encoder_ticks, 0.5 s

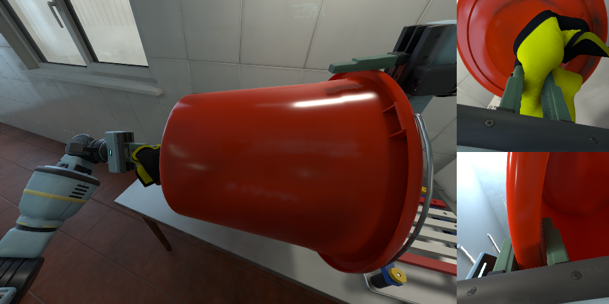R joints 126 71 -78 115 -21 44 40, 432 -167 548, 15 98 -14, -2 -13 -99, 24. L joints 59 37 -16 86 136 -87 54, 493 206 346, -16 -99 6, -50 3 -86, 22. Torso joints 442. Base. Head 0 40. Camera 179 0 615, 77 0 -64, 0 -100 0
3477,2860,1158,3353,1810,2551,2497,24,2722,2472,1869,3032,3593,1061,2659,22,442,0,0,2048,2049,2502

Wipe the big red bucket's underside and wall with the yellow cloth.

3464,2863,1166,3358,1831,2536,2478,0,2718,2434,1839,3108,3551,1144,2698,13,443,0,0,2048,2049,2502
